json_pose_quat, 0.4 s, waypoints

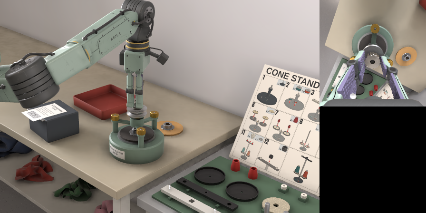R 529 -318 968, 0 0 -100, 86 51 0, 34. Base. Camera -433 -1293 1571, 67 62 -42, 69 -73 2
{"arm": {"position": [0.529, -0.318, 0.968], "rotation": [0.001, -0.494, -0.870, -0.001], "gripper": 0.034}, "base": [0.000, 0.000, 0.000]}

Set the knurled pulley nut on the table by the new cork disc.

{"arm": {"position": [0.528, -0.319, 0.970], "rotation": [-0.001, -0.080, -0.997, -0.001], "gripper": 0.024}, "base": [-0.001, 0.000, 0.000]}
